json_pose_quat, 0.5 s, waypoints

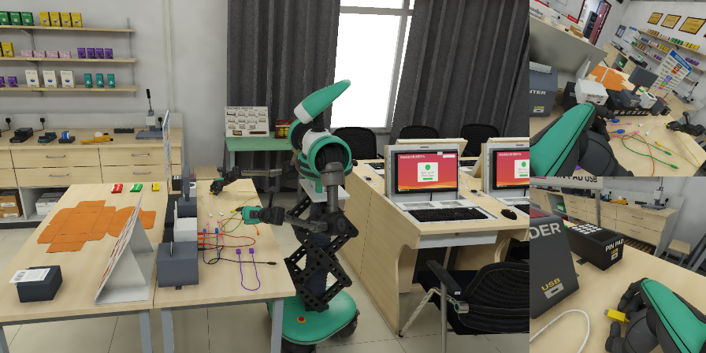R 535 -419 -2, 48 18 -86, 35 -94 0, 9, tips 17 29 107, 18 65 108, 6 43 74, -10 40 66, -21 39 60. L 397 288 217, -14 -90 -40, -99 15 1, 72, tips 15 12 123, 15 -106 124, 6 -44 74, -10 -40 67, -21 -39 60. Base. Camera 615 1775 934, -17 -92 -35, -98 17 3
{"right": {"position": [0.535, -0.419, -0.002], "rotation": [0.046, -0.948, -0.172, -0.263], "gripper": 0.009, "thumb": [0.017, 0.029, 0.107], "index": [0.018, 0.065, 0.108], "middle": [0.006, 0.043, 0.074], "ring": [-0.010, 0.040, 0.066], "little": [-0.021, 0.039, 0.060]}, "left": {"position": [0.397, 0.288, 0.217], "rotation": [0.416, 0.548, -0.634, 0.353], "gripper": 0.072, "thumb": [0.015, 0.012, 0.123], "index": [0.015, -0.106, 0.124], "middle": [0.006, -0.044, 0.074], "ring": [-0.010, -0.040, 0.067], "little": [-0.021, -0.039, 0.060]}, "base": [0.000, 0.000, 0.000]}

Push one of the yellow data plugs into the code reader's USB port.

{"right": {"gripper": 0.001, "thumb": [0.018, 0.034, 0.106], "index": [0.018, 0.057, 0.108], "middle": [0.006, 0.043, 0.075]}, "left": {"index": [0.016, -0.106, 0.124], "ring": [-0.010, -0.041, 0.067], "little": [-0.021, -0.039, 0.059]}}
